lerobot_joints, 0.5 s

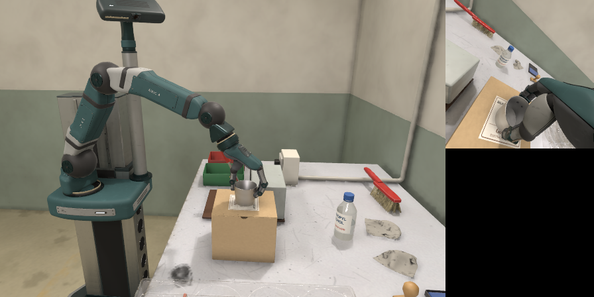R joints -73 24 87 36 0, 223 595 190, -1 -6 -100, 28 96 -6, 56, tips 15 7 124, 21 78 125, 4 78 125. Torso joints 493. Camera 1028 596 582, -95 -8 -32, -9 100 0
{"j1.pos": -73.3, "j2.pos": 23.6, "j3.pos": 86.7, "j4.pos": 36.0, "j5.pos": -0.2, "grip.pos": 58, "thumb_x.pos": 15.3, "thumb_y.pos": 7.1, "thumb_z.pos": 124.5, "index_x.pos": 21.4, "index_y.pos": 78.4, "index_z.pos": 125.4, "middle_x.pos": 4.1, "middle_y.pos": 77.6, "middle_z.pos": 125.2, "t1.pos": 492.5}

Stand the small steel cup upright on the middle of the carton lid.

{"j1.pos": -73.3, "j2.pos": 23.5, "j3.pos": 86.8, "j4.pos": 36.1, "j5.pos": -0.2, "grip.pos": 75, "thumb_x.pos": 15.1, "thumb_y.pos": -4.4, "thumb_z.pos": 124.3, "index_x.pos": 21.4, "index_y.pos": 92.0, "index_z.pos": 125.4, "middle_x.pos": 4.2, "middle_y.pos": 91.0, "middle_z.pos": 125.1, "t1.pos": 492.4}
